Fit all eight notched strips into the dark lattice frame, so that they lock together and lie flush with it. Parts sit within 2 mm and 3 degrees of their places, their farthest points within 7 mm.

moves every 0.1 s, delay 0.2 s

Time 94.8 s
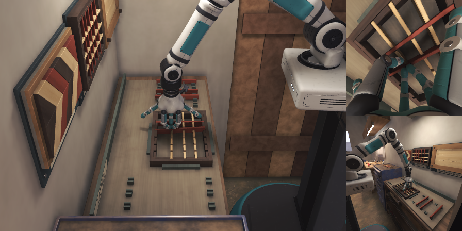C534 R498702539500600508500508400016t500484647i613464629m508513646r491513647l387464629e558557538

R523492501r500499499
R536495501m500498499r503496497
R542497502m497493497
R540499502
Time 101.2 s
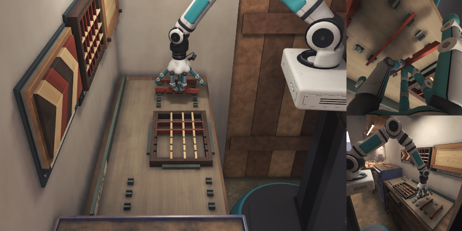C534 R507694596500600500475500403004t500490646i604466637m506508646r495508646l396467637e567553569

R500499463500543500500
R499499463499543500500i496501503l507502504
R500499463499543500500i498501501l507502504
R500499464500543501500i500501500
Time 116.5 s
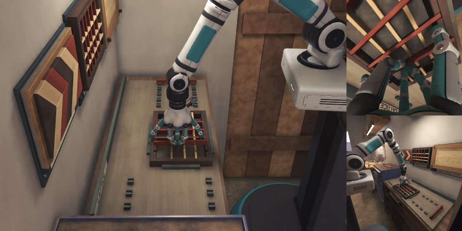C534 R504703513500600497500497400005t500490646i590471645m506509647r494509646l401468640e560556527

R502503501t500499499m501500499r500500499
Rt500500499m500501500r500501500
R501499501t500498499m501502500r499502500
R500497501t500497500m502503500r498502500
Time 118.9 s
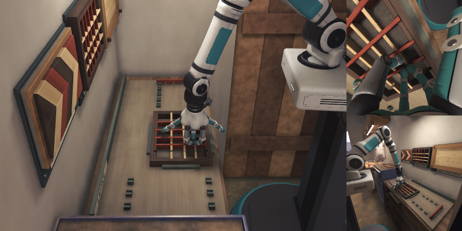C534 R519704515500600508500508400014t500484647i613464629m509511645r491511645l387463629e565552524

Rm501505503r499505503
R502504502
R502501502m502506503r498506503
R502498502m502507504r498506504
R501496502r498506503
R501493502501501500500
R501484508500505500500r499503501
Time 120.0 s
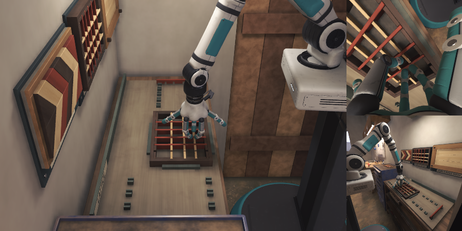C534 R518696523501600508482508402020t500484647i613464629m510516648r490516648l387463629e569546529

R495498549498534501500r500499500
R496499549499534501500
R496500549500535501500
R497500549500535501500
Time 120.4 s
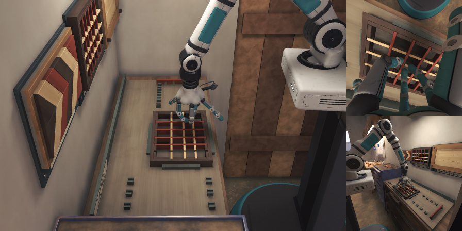C534 R516695543503600503436505423018t500484647i613464629m510514647r490514647l387463629e568546542

R497499549499535501500
R496499550500535501500
R495499550500535501500
R496499549500535501500
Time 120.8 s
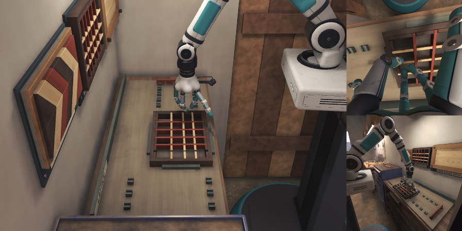C534 R514695564503600501406503466018t500484647i613464629m509514647r490514647l387463629e568547554

R497499548500535501500
R496499548501534501500
R496500548501534501500
R496500549501535501500
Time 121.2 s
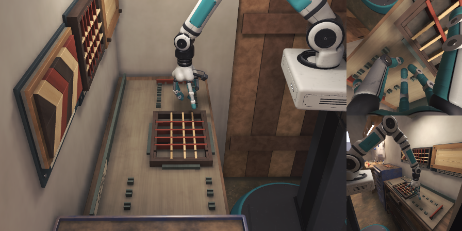C534 R512695585502600499402502517018t500484647i613464629m509514647r490514647l387463629e568550565

R496499549501535501500
R496499548501535501500
R496499548501535501500
R496499548501535500500
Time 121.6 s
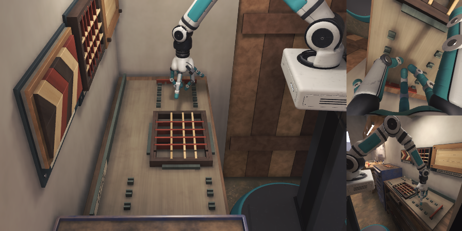C534 R510695606501600499423501564018t500484647i613464629m509514647r490514647l387463629e569555575

R496499548501534500500
R496500547501534500500
R497502545500533501500
R497508538500529501500
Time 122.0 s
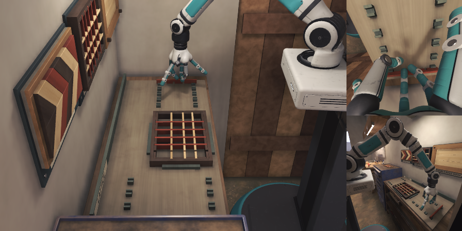C534 R508695627501600500465501594018t500484647i613464629m509514647r490514647l387463629e569562585

R498513530501522500500
R499514517501513500500
R500511507501506500500
R501506501
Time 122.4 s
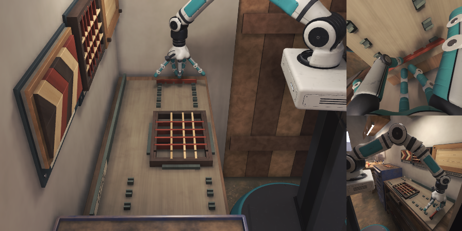C534 R507700640500600499498501600018t500484647i613464629m509514647r490514647l387463629e568570592

hold
hold
hold
hold
hold
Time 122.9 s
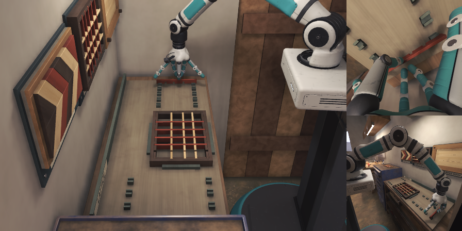C534 R507702640500600500500500600018t500484647i613464629m509514647r490514647l387463629e567572592

hold
R500499499
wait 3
R501500500
R502503500500501501500
R502506500
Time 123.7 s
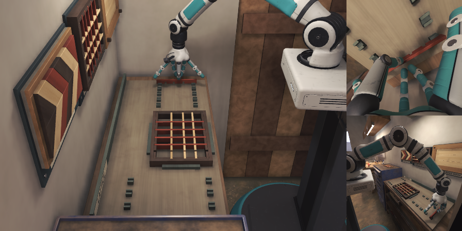C534 R507702640500600500500500600018t500484647i613464629m509514647r490514647l387463629e567572592

R501508500
R500507500
R501504499
R501501499
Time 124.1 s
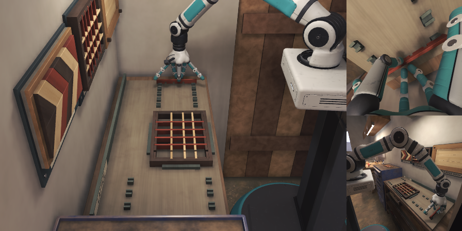C534 R507705641500600500501500600018t500484647i613464629m509514647r490514647l387463629e566574593

hold
hold
R501500499t500504500m498496500r503497500
R501501499t500505500m497495500r503495500
Rt500505500r504495500
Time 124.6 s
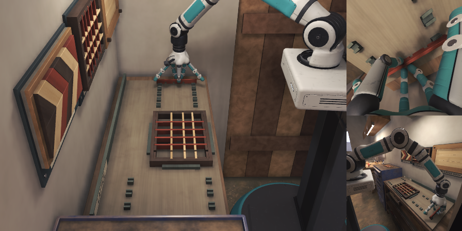C534 R507706640500600500501500600017t500484647i613464629m509514647r490513647l387463629e566574593

Rt500505500m496495499r504495499
Rt500501500m496495499r504495499
R501498500t500506497i500500501m496495497r504495497l501500501
R501493500t500517489i497501503m491487490r510487490l503501503
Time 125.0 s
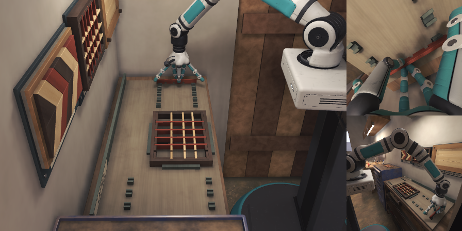C534 R507706640500600500501500600008t500488648i613464629m507509648r493509648l387463629e566574593

R501486499t500527480i494502505m485480482r515480482l506502505
R501476494500496500500t500529477i494502505m484478480r516478480l508503507
R500470486500491500500t500529477i494502505
R500475472500482500500i494502505l506502505
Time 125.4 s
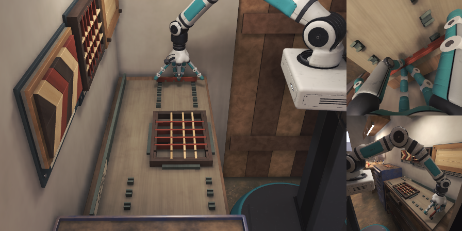C534 R507701640500600500498500600004t500490646i608465633m506508646r494508647l392465634e567571592

R500484458500474499500t500528478i494502505l506502505
R500492451500469499500i494502504l506502504
R500496450500467500500i494502504r516478480
R500499451500467500500i493502504
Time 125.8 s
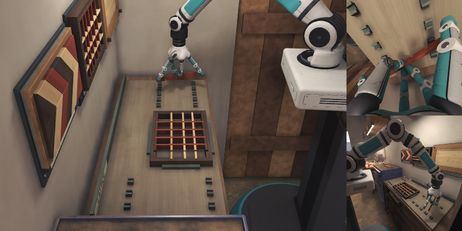C534 R507693624500600500464500593003t500490646i602467638m506508646r494508647l399467639e568560583

R500499451499468500500i493502504l504501502
R500499450499468500500i493502504l505502503
R500499450500467500500i494502503l505502503
R500499450500467500500i495502502l505502503
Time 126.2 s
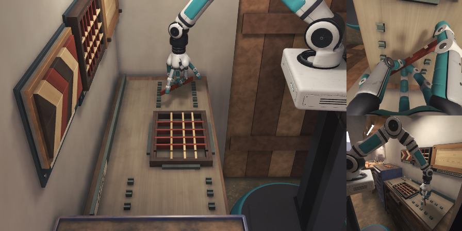C534 R506693603500600500425500566003t500490646i594469643m506508647r495508647l404469642e567554573

R500499451499468500500
R500499451499468500500
R500499451500467500500
R500500451500467500500
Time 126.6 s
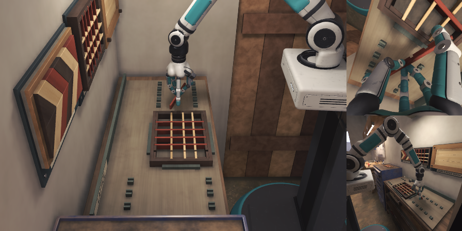C534 R506693581500600500403500522003t500490646i589471645m506508647r495508647l408470644e567551562

R500499451499468500500
R500499451499468500500
R500499451499467500500
R501499451500467500500
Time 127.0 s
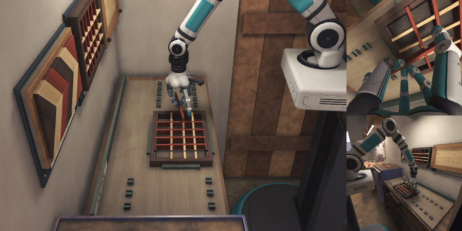C534 R505693560500600500403500474003t500490646i589471645m506508647r495508647l408471644e566549551

R500499452500468500500
R500499452499468500500
R500499452499468500500
R500499451499468500500
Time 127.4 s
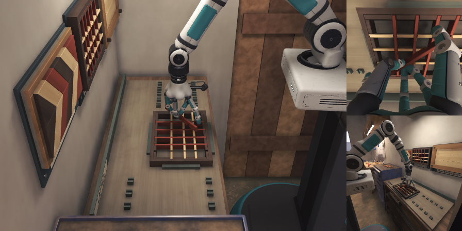C534 R505693539500600500427500432003t500490646i589471645m506508647r495508647l408471644e566549540

R500499451500467500500
R500500452500468500500
R500501454499469500500
R501505461499473500500
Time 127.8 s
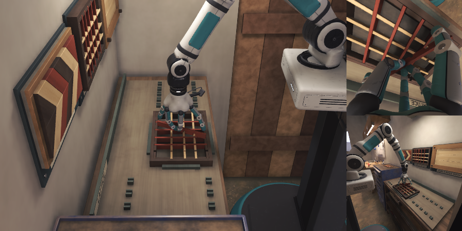C534 R504693517500600501468501405003t500490646i589471645m506508647r495508647l408471644e565550529

R501509470499479500500m486478481
R501511483499488500500
R500510493499495501500
R501506499
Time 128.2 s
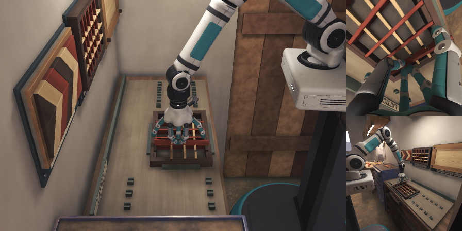C534 R504697504500600500499500400003t500490646i589471645m506508647r495508647l408471644e564554522

R501501500500500500500
hold
hold
hold
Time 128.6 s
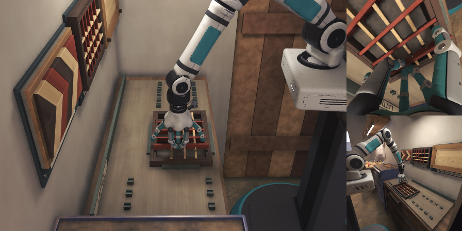C534 R504699503500600500500500400003t500490646i589471645m506508647r495508647l408471644e563555522

hold
R501499502
R501499503
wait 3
R500501500498500498500
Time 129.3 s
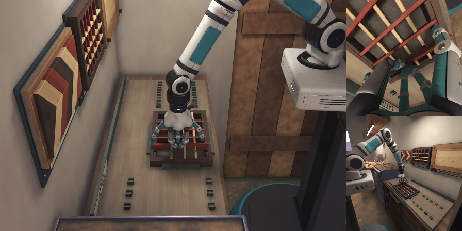C534 R504699504500600500500500400003t500490646i589471645m506508647r495508647l408471644e563555522

R499503499497500496500
R500504500
R500504500
R501503500
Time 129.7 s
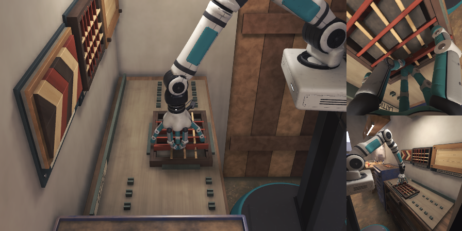C534 R504700503504600498500498400003t500490646i589471645m506508647r495508647l408471644e561557522

R501504500
R501504501
R501504501
R501504501
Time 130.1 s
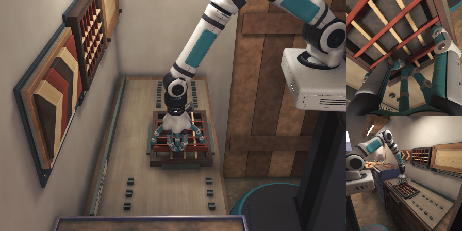C534 R504702503504600498500498400003t500490646i589471645m506508646r495508646l408471644e560558522

hold
R501500500t501528478m486479482r515477480
hold
hold
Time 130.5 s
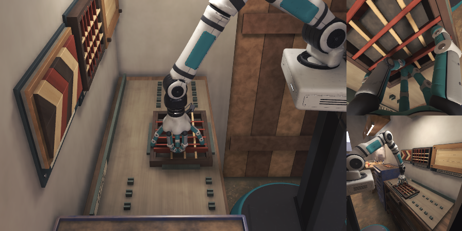C534 R504703503504600498500498400003t500490646i589471645m506508646r495508646l408471644e560559522

hold
R501500500t501515490m493489492r508488491
R501501501t500501500m500499500r500499500
Rt500499500m500501500r500501500
R501501501m500501500r500501500
Rt500500499m500500499r500500499
Rt500500499i502499499m500501499r499501499l499500499
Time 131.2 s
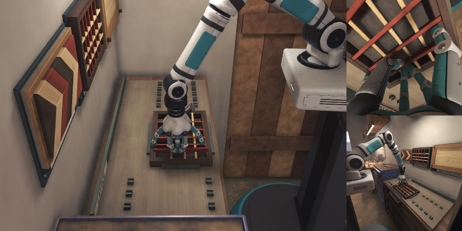C534 R504704503503600498500498400008t500488647i589471645m507509647r493509647l408471644e560559522

R502498501t500496499i503499499m502503499r498503499l497499499
R502496501t500495500i513496493m502504500r497504500l490497494
R501492500t500495500i516495491m502503500r498503500l485495490
R503489501t500499500i515495490l486495489
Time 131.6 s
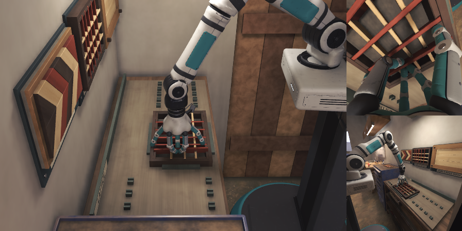C534 R504704503503600498500498400013t500485646i593470643m508511646r492511646l404469642e560559522

R513488504501500501500t500501500i512496491l489496491
R524491506503500502500i508497493
R530494507506500503500l496498496
R531498507507500502500i503499497
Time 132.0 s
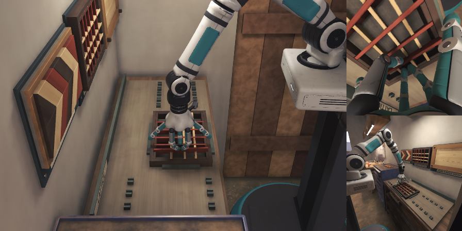C534 R509700504502600500500500400017t500484646i610465632m510513647r490513647l390464632e564553522

R524500505506500501500l498499498
R514501504504500500500
R506502502502500500500
R503503501
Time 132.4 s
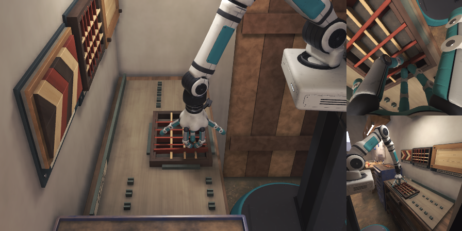C534 R518699507500600508500508400017t500484646i612464629m510513647r490513647l387463629e568550520

R502505501
R501508501
R501510501
R501510501m500502501
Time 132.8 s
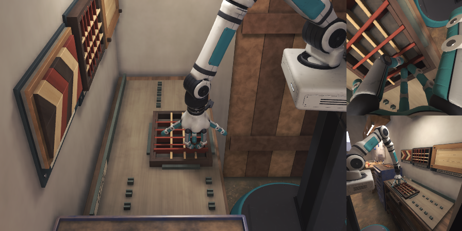C534 R519701507500600508500508400015t500484646i612464629m510512646r491512646l387463629e567551519

R501507500m501501501r499502501
R502506501m501502501
R502505501m501503502r499504502
hold
